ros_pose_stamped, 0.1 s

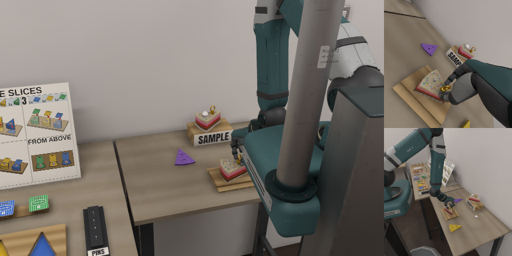R 405 108 70, 0 0 -100, 97 26 0, 10, tips 15 30 124, 15 65 125, 7 44 73. Base. Camera -562 445 785, 84 -16 -51, -17 -98 2
pose: {position: {x: 0.4050, y: 0.1083, z: 0.0702}, orientation: {x: -0.610, y: -0.792, z: -0.001, w: 0.001}}
gripper: {position: 0.0097}
thumb: {thumb_x: 0.0152, thumb_y: 0.0300, thumb_z: 0.1241}
index: {index_x: 0.0154, index_y: 0.0654, index_z: 0.1254}
middle: {middle_x: 0.0066, middle_y: 0.0439, middle_z: 0.0733}
base: {forward: 0.0000, left: 0.0000, turn_left: 0.000}

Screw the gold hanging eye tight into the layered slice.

pose: {position: {x: 0.4050, y: 0.1084, z: 0.0712}, orientation: {x: -0.610, y: -0.792, z: -0.001, w: 0.001}}
gripper: {position: 0.0146}
thumb: {thumb_x: 0.0152, thumb_y: 0.0240, thumb_z: 0.1241}
index: {index_x: 0.0154, index_y: 0.0694, index_z: 0.1254}
middle: {middle_x: 0.0058, middle_y: 0.0440, middle_z: 0.0742}
base: {forward: 0.0000, left: 0.0000, turn_left: -0.001}
